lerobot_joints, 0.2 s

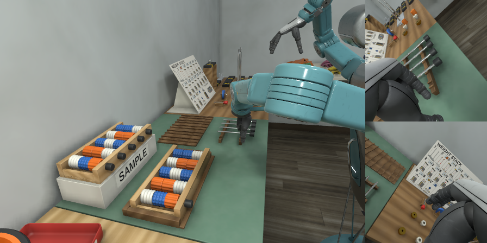R joints 139 60 -56 116 99 -116 57, 441 -281 316, 0 0 -100, 100 0 0, 96, tips 15 -12 123, 21 106 124, 4 106 125. L joints 141 46 -121 116 113 -38 -13, 520 111 65, 3 1 -100, -32 95 0, 18, tips 15 -24 124, 15 -70 125, 6 -44 74. Torso joints 106. Base. Camera 323 878 447, 46 -80 -37, -88 -47 -7
{"right_j1.pos": 138.7, "right_j2.pos": 60.1, "right_j3.pos": -56.3, "right_j4.pos": 116.4, "right_j5.pos": 98.6, "right_j6.pos": -115.6, "right_j7.pos": 57.0, "right_grip.pos": 100, "right_thumb_x.pos": 15.0, "right_thumb_y.pos": -12.0, "right_thumb_z.pos": 123.1, "right_index_x.pos": 21.2, "right_index_y.pos": 105.6, "right_index_z.pos": 124.2, "right_middle_x.pos": 4.0, "right_middle_y.pos": 106.3, "right_middle_z.pos": 125.3, "left_j1.pos": 141.1, "left_j2.pos": 45.7, "left_j3.pos": -120.7, "left_j4.pos": 116.0, "left_j5.pos": 112.7, "left_j6.pos": -37.8, "left_j7.pos": -13.3, "left_grip.pos": 19, "left_thumb_x.pos": 15.3, "left_thumb_y.pos": -23.6, "left_thumb_z.pos": 124.2, "left_index_x.pos": 15.4, "left_index_y.pos": -70.1, "left_index_z.pos": 125.4, "left_middle_x.pos": 6.5, "left_middle_y.pos": -43.7, "left_middle_z.pos": 74.2, "t1.pos": 105.6, "forward.pos": 0.0, "left.pos": 0.0, "turn_left.pos": 0.0}

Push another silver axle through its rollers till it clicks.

{"right_j1.pos": 138.7, "right_j2.pos": 60.1, "right_j3.pos": -56.3, "right_j4.pos": 116.4, "right_j5.pos": 98.6, "right_j6.pos": -115.6, "right_j7.pos": 57.0, "right_grip.pos": 100, "right_thumb_x.pos": 15.0, "right_thumb_y.pos": -12.0, "right_thumb_z.pos": 123.1, "right_index_x.pos": 21.2, "right_index_y.pos": 105.6, "right_index_z.pos": 124.3, "right_middle_x.pos": 4.0, "right_middle_y.pos": 106.3, "right_middle_z.pos": 125.3, "left_j1.pos": 140.8, "left_j2.pos": 36.1, "left_j3.pos": -120.0, "left_j4.pos": 114.6, "left_j5.pos": 109.9, "left_j6.pos": -33.9, "left_j7.pos": -2.8, "left_grip.pos": 20, "left_thumb_x.pos": 15.2, "left_thumb_y.pos": -23.7, "left_thumb_z.pos": 124.2, "left_index_x.pos": 15.3, "left_index_y.pos": -69.8, "left_index_z.pos": 125.4, "left_middle_x.pos": 6.4, "left_middle_y.pos": -43.2, "left_middle_z.pos": 73.6, "t1.pos": 105.6, "forward.pos": 0.0, "left.pos": 0.0, "turn_left.pos": 0.0}
